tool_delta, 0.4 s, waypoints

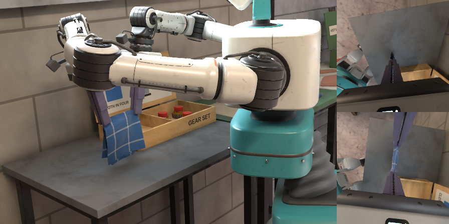R -111 341 1268, -14 98 -14, -72 0 69, 3. L -191 342 1184, 17 97 18, -72 0 69, 4. Base. Camera 486, -1 27 96, 100 5 0

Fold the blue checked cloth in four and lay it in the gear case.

R416494456500500499497 L405492496500503500496 B500500500
